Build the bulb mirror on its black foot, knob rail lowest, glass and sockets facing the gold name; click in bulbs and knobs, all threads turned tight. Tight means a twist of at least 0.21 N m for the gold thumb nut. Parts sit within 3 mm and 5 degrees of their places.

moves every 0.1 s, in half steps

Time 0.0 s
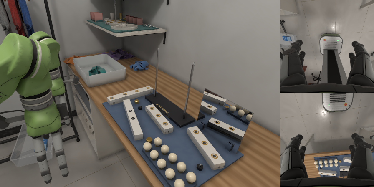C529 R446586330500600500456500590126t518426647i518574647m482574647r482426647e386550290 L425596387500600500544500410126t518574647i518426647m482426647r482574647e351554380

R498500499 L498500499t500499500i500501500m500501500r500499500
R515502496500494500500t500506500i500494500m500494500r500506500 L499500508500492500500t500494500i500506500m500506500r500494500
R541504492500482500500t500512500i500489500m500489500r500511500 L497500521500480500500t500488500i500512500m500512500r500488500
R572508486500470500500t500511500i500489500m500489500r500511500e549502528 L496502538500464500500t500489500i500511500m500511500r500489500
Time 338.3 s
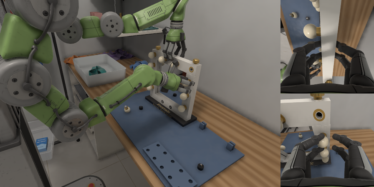C529 R555585429580537548551500414020t522486643i518522646m482521647r482483645e450574349 L545566466504600502583495556026t519523645i518481644m482481644r482524645e470525450

Rt493474505r500483504
Rt493472505r500482504
Rt492471505r500482504
Rt492470504r500481503
Rt491470504r500481503
R483500518t490469504r500481503
R461490512499496502500t490468504r500481503
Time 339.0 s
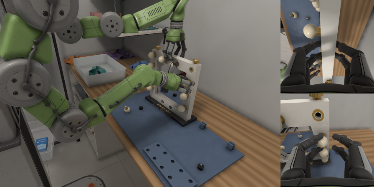C529 R555584429580537547551500414023t521482645i518522646m482521647r482480647e449574349 L545566467504600502582496556026t519523644i518481644m482481644r482523645e470525451

R431494512499494502500t490463501i500505500m500505500r500476501
R422510504t501504499m500506500r500499499
R410532509t505518499r500509498
R401548517t505520499i500502500m500502500r500512499
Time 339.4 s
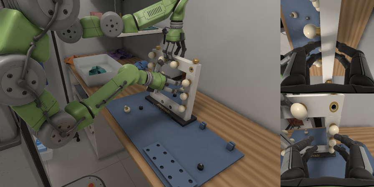C529 R537586431579538549553499415048t515461648i518526647m482526647r482466648e443574340 L545566467504600502583496556026t519523644i518481644m482481644r482523645e471524450

R400556526503512506500t503511499
R409554531509534512500
R425544531514550515500t501502500
R445532529518556517500
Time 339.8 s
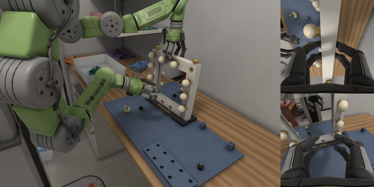C529 R518597436585541534534508406038t518472647i518527647m482527647r482473647e449576340 L545566467504600502583496556026t519523644i518481644m482481644r482523645e471524450

R456528526519560520500
R461526524518560521500
R464524523518560521500
R467524525518560521500
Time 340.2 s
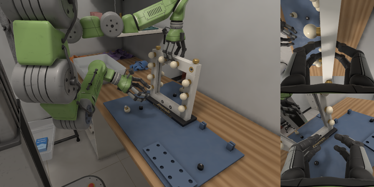C529 R508603439587550502489524403038t519473647i518527647m482527647r482473647e452576361 L545566467504600502583496556026t519523644i518481644m482481644r482523645e471524450

R469524526518562521500
R469524526518560521500
R470524525516558520500
R473524524518560521500
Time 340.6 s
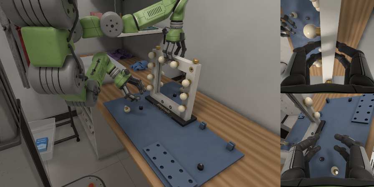C529 R501608444573563474445531422038t519473647i518527647m482527647r482473647e452570384 L545566467504600502583496556026t519523644i518481644m482481644r482523645e471524450

R475524525518560521500
R477524524518558521500
R477524524518558521500
R477524524519558520500e529462555
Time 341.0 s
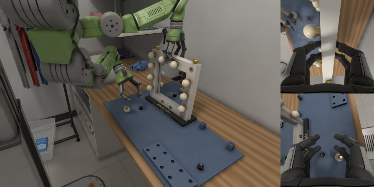C529 R494614448547576456414529459038t519473647i518527647m482527647r482473647e457561400 L545566467504600502583496556026t519523644i518481644m482481644r482523645e471524450

R480522523519558520500e532462545
R482522524519558520500e535466536
R482524524519558520500e535478527
R484524525519560520500
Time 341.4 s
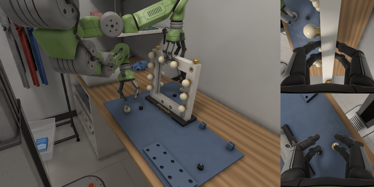C529 R488619453515587453402519503038t519473647i518527647m482527647r482473647e464554409 L545566467504600502583496556026t519523644i518481644m482481644r482523645e471524450

R485524523519558520500
R486524524520556518500
R487528518516548516500
R493532512512532511500
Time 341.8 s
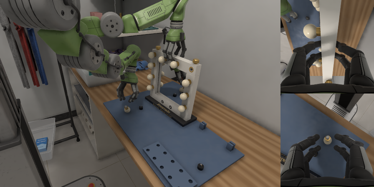C529 R484624459486592464410503544038t519473647i518527647m482527647r482473647e470556409 L545566467504600502583496556026t519523644i518481644m482481644r482523645e471525450

R496530507506516506500
R501516503503506502500
hold
hold
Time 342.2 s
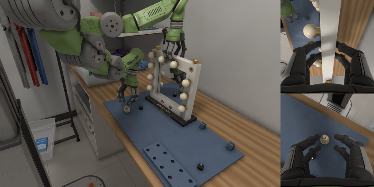C529 R483628460481593468414500550038t519473647i518527647m482527647r482473647e471557408 L545566467504600502583496556026t519523644i518481644m482481644r482523645e471524450

hold
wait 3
R501502498
R502500497
R503500499
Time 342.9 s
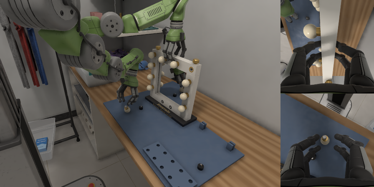C529 R483628459481593468414500550038t519473647i518527647m482527647r482473647e471558407 L545566467504600502583496556026t519523644i518481644m482481644r482523645e471524450

hold
hold
hold
R507516495501502498500
R512534491502502497500
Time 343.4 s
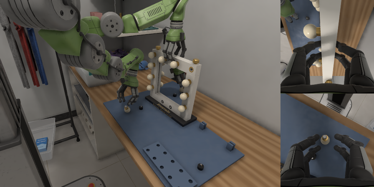C529 R484629459482593468414500551038t519473647i518527647m482527647r482473647e471558407 L545566467504600502583496556026t519523644i518481644m482481644r482523645e471524450

R509544491
R504546497
R502538501
R502528501
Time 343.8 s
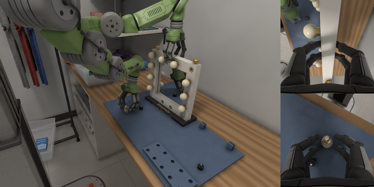C529 R485638458482593469414501551038t519473647i518527647m482527647r482473647e472557408 L545566467504600502583496556026t519523644i518481644m482481644r482523645e471524450

hold
R500506500
hold
R501502498t500503500i500497500m500497500r500504500
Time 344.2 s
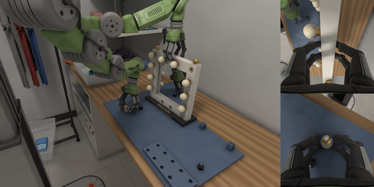C529 R484640458482593469414501551038t519473647i518527647m482526647r482473647e472557409 L545566467504600502583496556026t519523644i518481644m482481644r482523645e471524450

Rt500509500i500492500m500492500r500510500
Rt500513500i500488500m500488500r500513500
Rt500512500i500488500m500488500r500513499
Rt500506498i500492497m500492497r500512496
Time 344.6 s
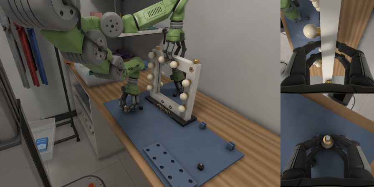C529 R485640458483594469414501551015t519485647i518517647m482516647r482481648e472557409 L545566467504600502583496556026t519523644i518481644m482481644r482523645e471525450

Rt500518491i500473487m500474487r500530486
Rt500532480i500457470m500459471r500543470
Ri500460473m500462474r500539473
Rt498520488i500468479m500467478r500537476
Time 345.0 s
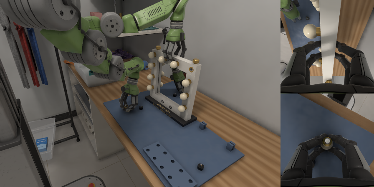C529 R484640458482593469414501551000t522494643i518508643m482505642r482490644e472557409 L545566467504600502583496556026t519523644i518481644m482481644r482523645e471524450

Rt496518488i500469480m500475483r500534478
Rt496516490i500471482m500478486r500531480
Rt496515491i500472484m500479487r500530482
Ri500473484m500480487r500529482
R502496501t496514492i500474485m500481488r500528483
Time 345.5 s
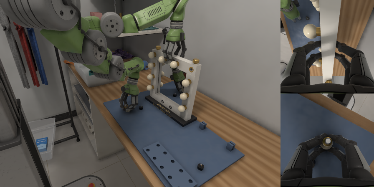C529 R484640458482593469414501551000t522495643i518509643m482504642r482490644e472557409 L545566467504600502583496556026t519523644i518481644m482481644r482523645e471524450

R502476501m501481489r501528484
R503454499501502498500i501474485m501481489r501528484
R507450495508504493500t496515491i501473484m501480487r501529482
R511458485518506485500t496517489i501469481m501476484r501533479
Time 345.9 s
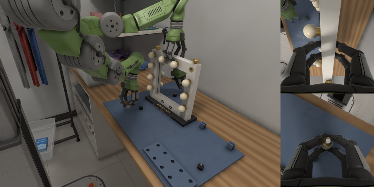C529 R485632458484595472415501552000t522494643i518509643m482504642r482490644e470562404 L545566467504600502583496556026t519523644i518481644m482481644r482523645e471524450

R516478472529510473500t496519488i501466478m501473482r501535476
R521496463538514462500t496520486i501465476m501472480r501537474
R523504460542516457500t495520487i501466477m501473481r501536475
R524504461544516458500i501466478m501474482r501536476
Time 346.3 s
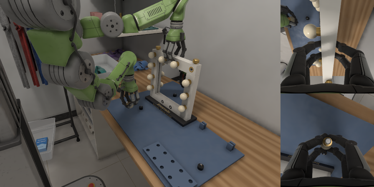C529 R489629452508600498421507561000t522495643i518509643m482504642r482490644e461576380 L545566467504600502583496556026t519523644i518481644m482481644r482523645e471524450

R525506464546516459500i501466477m501473481r501536474
R524508465544516458500i501466477m501473481r501536474
R523508463545516457500i501466476m501473481r501536474
R525508464547516458500i501466476m501473481r501536474
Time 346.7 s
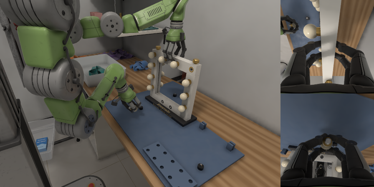C529 R495630444539588527432508573000t522495643i518509643m482504642r482491644e452583354 L545566467504600502583496556026t519523644i518481644m482481644r482523645e471524450

R524508465547516458500i501465476m502473481r501537474
R523510467544514458500i502465476m502473481r501537474
R519522474536510465500i502465476m502472481r502537474
R512536484527508476500i502465476m502473481r502537474
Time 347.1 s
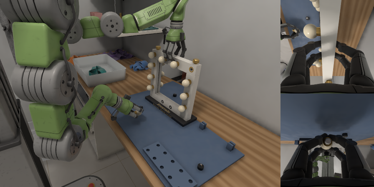C529 R501631438565561545442502581000t522495643i518509643m482504642r482491644e449582335 L545566467504600502583496556026t519523644i518481644m482481644r482524645e471524450

R507540492514504487500i502465476m502473481r502537474
R504536497505500496500t495518489i502468479m502475484r502534477
R502522501t495512493i502475486m502483490r502527484
Ri502476487m502484491r502527485
